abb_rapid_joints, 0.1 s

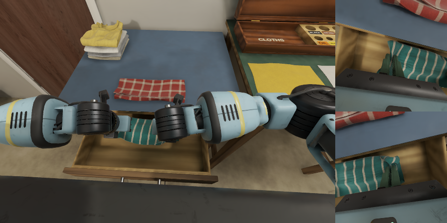R joints 104 14 -98 113 47 -91 101, 438 1 745, 38 -1 -92, 1 -100 2, 4. L joints 93 49 -87 130 42 -86 83, 442 189 746, 38 2 -92, 2 -100 -1, 9. Torso joints 343. Base. Head 3 57. Camera 205 4 1229, 54 3 -84, 5 -100 0
T_ROB_R: MoveAbsJ [103.6,13.7,-97.6,112.7,47.4,-91.2,100.8], vmax, fine, tool0;
T_ROB_R: g_MoveTo 4.0;
T_ROB_L: MoveAbsJ [93.2,49.1,-86.7,130.3,41.7,-85.9,83.3], vmax, fine, tool0;
T_ROB_L: g_MoveTo 8.9;
Set_torso [342.8];
Set_base [0.0,0.0,0.0];
Set_head [2.9,57.2];

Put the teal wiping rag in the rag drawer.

T_ROB_R: MoveAbsJ [102.8,14.0,-96.4,108.5,46.9,-89.3,96.7], vmax, fine, tool0;
T_ROB_R: g_MoveTo 1.7;
T_ROB_L: MoveAbsJ [93.7,47.9,-86.4,125.6,42.4,-83.7,80.6], vmax, fine, tool0;
T_ROB_L: g_MoveTo 4.6;
Set_base [-0.1,0.0,0.0];
